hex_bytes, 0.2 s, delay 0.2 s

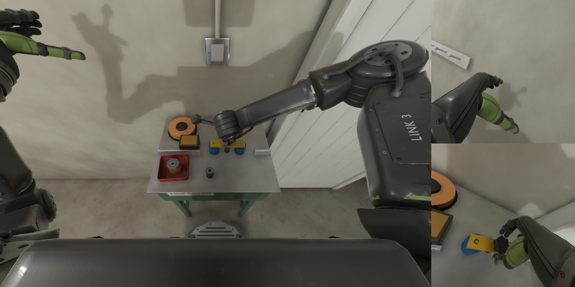R 51 474 361, 1 100 -1, 30 0 95, 49, tips 15 15 124, 24 79 125, 6 78 125, -10 40 66, -22 39 60. L -344 118 366, 38 30 88, 77 43 -48, 96, tips 15 12 123, 21 -106 124, 4 -106 125, -13 -107 122, -28 -104 102. Base. Head 0 54. Camera 561, 0 81 58, 100 0 0

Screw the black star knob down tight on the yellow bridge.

7FC7F48088087FE3067E4800800800800800800800800800800800800800800800800800800800800800000800800800800800800800800800800800800800800800800800800800800
